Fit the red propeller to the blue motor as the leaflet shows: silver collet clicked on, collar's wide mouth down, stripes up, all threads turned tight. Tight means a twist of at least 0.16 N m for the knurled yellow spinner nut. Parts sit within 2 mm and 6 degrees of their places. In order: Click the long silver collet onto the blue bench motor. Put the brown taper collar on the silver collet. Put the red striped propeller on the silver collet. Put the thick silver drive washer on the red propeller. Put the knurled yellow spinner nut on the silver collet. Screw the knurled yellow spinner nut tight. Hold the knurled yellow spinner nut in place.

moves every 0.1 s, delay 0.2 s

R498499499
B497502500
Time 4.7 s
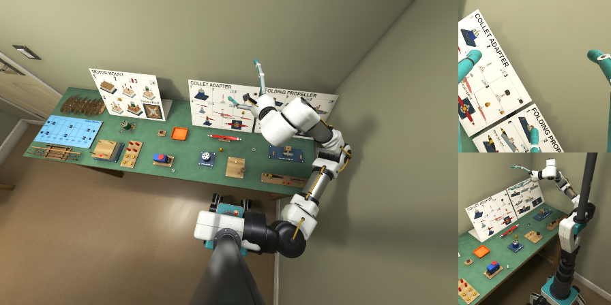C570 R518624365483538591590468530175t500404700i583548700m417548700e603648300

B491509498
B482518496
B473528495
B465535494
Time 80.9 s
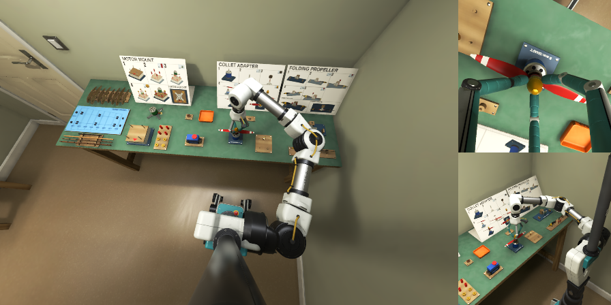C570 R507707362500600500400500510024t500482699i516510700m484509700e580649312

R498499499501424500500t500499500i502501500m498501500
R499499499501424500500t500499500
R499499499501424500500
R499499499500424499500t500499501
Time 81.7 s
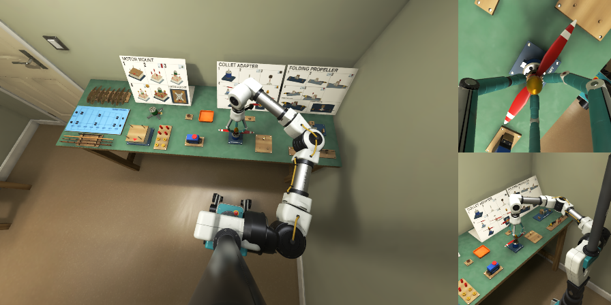C570 R507707362500600500508500400031t500478700i519511700m481511700e579648312

R499499499500471500500
R499499499500489500500t500505500i495497500m505497500
R499499499500500500500t500504499i495497498m505498498
R499499499501523500500t500509497i489493496m512494496
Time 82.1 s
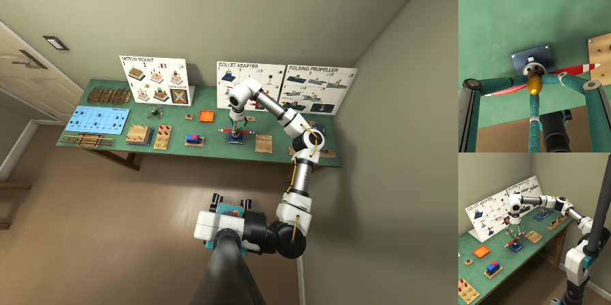C570 R507707362500600500568499426024t500482700i516509700m484509700e579648312

R499499499501548500500t500514494i483489492m518491492
R499499499500567500500t500514495i482489493m518490493
R499499499500575500500m517489493
R499498499500577500500i482491493m516489493
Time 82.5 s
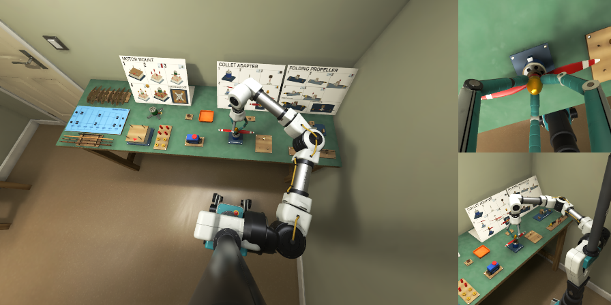C570 R507707361500600500552500415021t500483699i515508700m486509699e580648312

R499498499500577500500
R499498499500577500500
R499499499500577500500
R499499499500578500500
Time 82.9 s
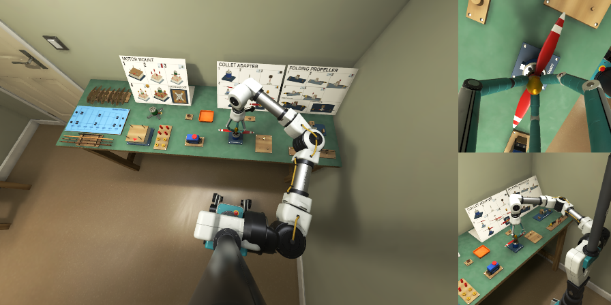C570 R507707361500600500468500405021t500483699i515508700m486509699e580649312

R499499499500578500500
R499498499500577500500
R499498499500573500500
R499498499500552500500
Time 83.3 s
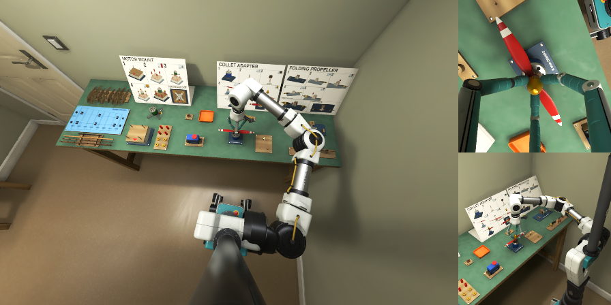C570 R507707361500600500410500456021t500483699i515508699m486509699e580649312

R499499499500529500500i481491493m516488494
hold
hold
hold
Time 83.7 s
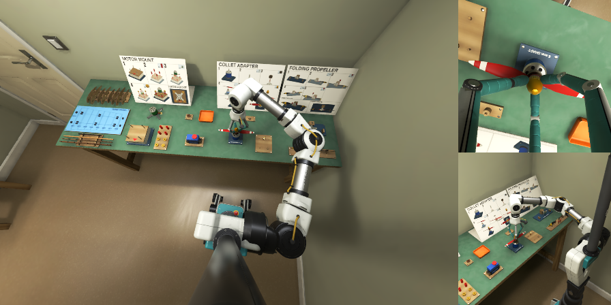C570 R507707361500600500405500531021t500483699i515508700m486509699e580649312

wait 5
R499499499500499500500t500506498i491495497m508494497
Rt500499500i500500501m500500501
Ri501500500m499500500
R499499499500495499500t500499500i501501500m499501500
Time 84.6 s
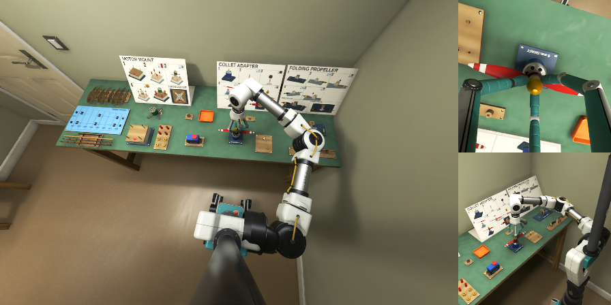C570 R507707362500600500406500533021t500483699i515508700m485509700e580649312

R499500499500476499500t500498500i501501499m498501499
R499499499500453500500t500497500i502501500
R499499499500435500500i503501500m498501500
R499499499500428500500m498501500
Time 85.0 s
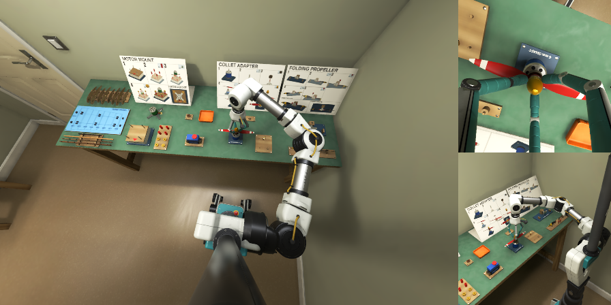C570 R507707362500600500402500519026t500480699i517510700m483510700e580649312

R498499499500427500500t500499500
R498499499500426500500
R499499499500426500500
R499499499501426500500
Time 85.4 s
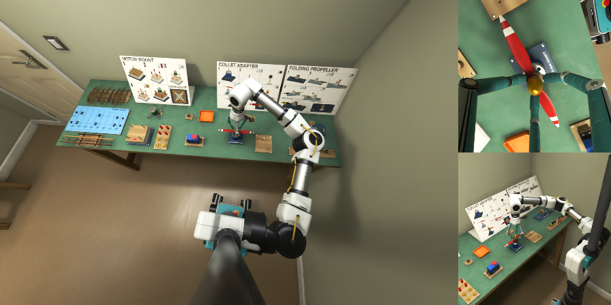C570 R507707362500600500419500442031t500478699i519511700m481511700e580649312

R499499499501427500500
R499499499501426500500
R499499499500426500500
R499499499500426500500
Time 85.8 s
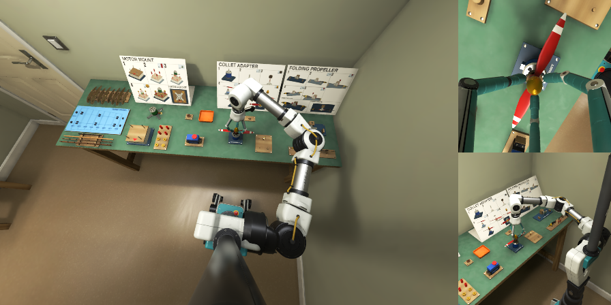C570 R507707362500600500491500400031t500478699i519511700m481511700e580649312

R499499499500426500500
R499499499500430500500t500502500i496498499m502499500
R499499499501450500500t500504500i495497499m504497500
Rt500504500i495497500
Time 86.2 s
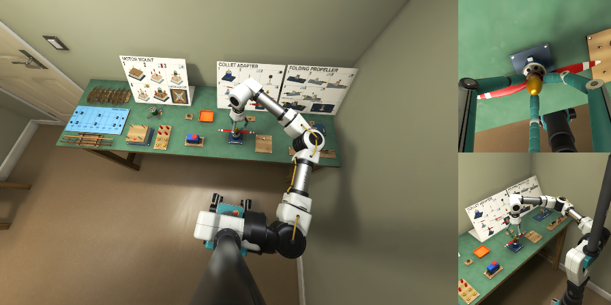C570 R507707361500600500569500428031t500478699i519511700m481511700e580649312

R498499499500491500500t500504500i496498500m504497500
Rt500501500i499500500m502500500
Rt500509497i488493495m513494495
R499499499t500518493i477486489m524487489
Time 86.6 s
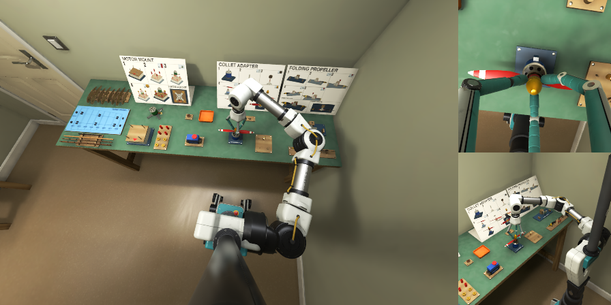C570 R507707362500600500589500455024t500481700i515509700m484509700e580649312

Rt500524491i469481485m531482485
R499498499501504500500
R499498499501524500500t500522492
R499498499500547500500m529482486
R499498499500565500500i470483485
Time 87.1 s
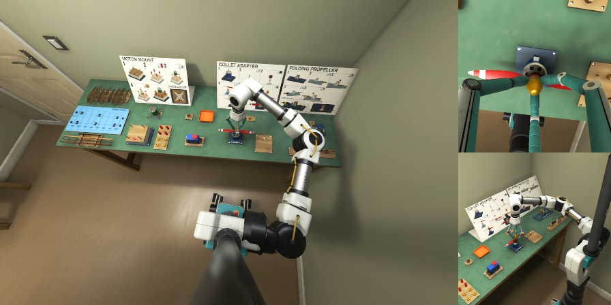C570 R507707361500600500589500454020t500484698i514508699m486508699e580649312

R499498499500573500500
R499498499500574500500
R499498499500575500500
R499498499500575500500
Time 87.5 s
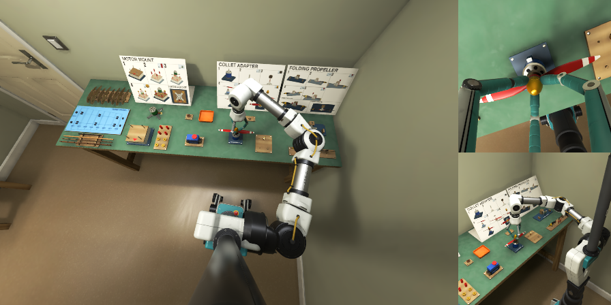C570 R507707361500600500545500411020t500484698i514508699m486508699e580649312

R499498499500573500500
R499498499500562500500
R499498499500549500500
R499498499499539500500
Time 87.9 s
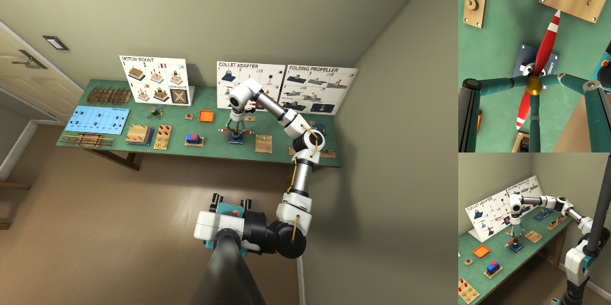C570 R507707361500600500462500408020t500484698i514508699m486508699e580649312

R499498499499535500500
R499498499500535500500i468486485m527479486
R499498499500533499500
R499498499500523499500i466488486m524476487
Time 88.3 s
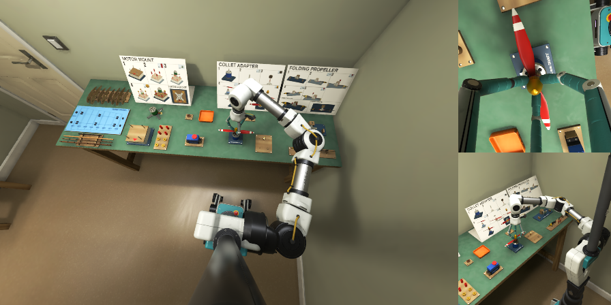C570 R507707361499600500420499439020t500484698i515506699m488511699e580649312

R499498499500512500500
R499498499500504500500i465491486m523474487
hold
Ri465493486m522472486
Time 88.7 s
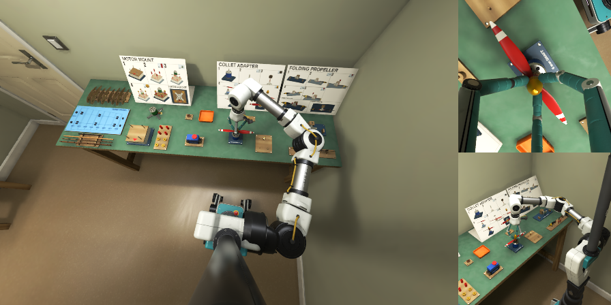C570 R507707361500600500406500465020t500484698i516504699m489512699e579649312

hold
Ri464494486m522471486
R499498499500502500500
R499498499500510500500t501522492i464495486m521470486
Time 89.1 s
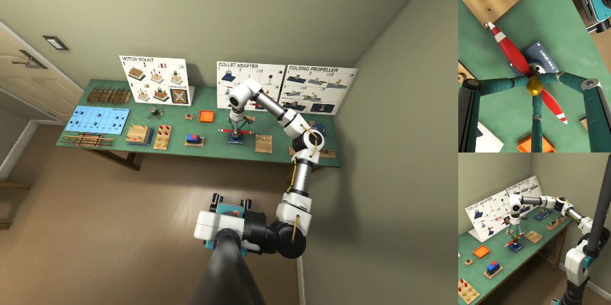C570 R507707361500600500406500466020t500484698i515504699m489512699e580649312

R499498500500518500500
R499498500500517500500t501522492i464496485m521469485
hold
Rt501522492i463497485m520467485
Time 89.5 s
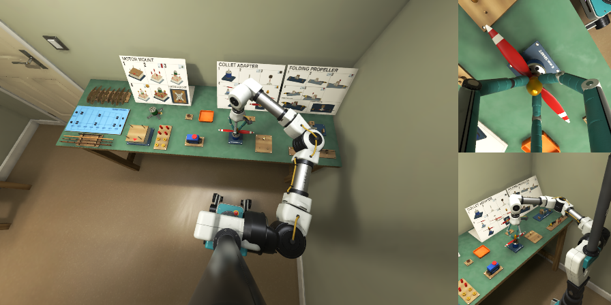C570 R507707361500600500404500471019t500484698i515505699m488511699e580649312

hold
Rt501522492i462498485m520466485
hold
R499498500501503500500
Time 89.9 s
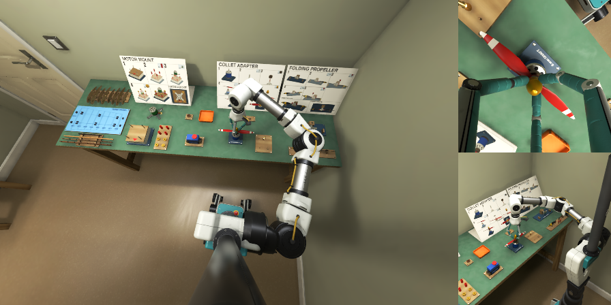C570 R507707361500600499402500482019t500484698i515505699m487511699e579649312

R499499499500507500500i475483487m526481486
R496498497500507500500t500523492i501481499m525504493
R495498498500505500500
Rt500523492m525502492
